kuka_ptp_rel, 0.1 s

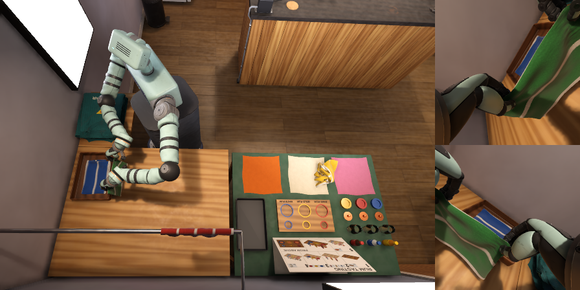R joints 71 -14 -64 72 70 -139 173, 406 193 177, 13 20 -97, 83 -56 0, 1, tips 13 36 102, 17 49 105, 3 49 104. L joints 65 84 -79 111 70 -41 31, 496 329 175, 13 20 -97, -83 56 1, 1, tips 14 -36 102, 17 -50 105, 3 -49 104. Torso joints 315. Base. Camera 199 838 1495, -24 -28 -93, -83 56 4

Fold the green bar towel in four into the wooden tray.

R: GRIP(0.0)
L: GRIP(0.0)
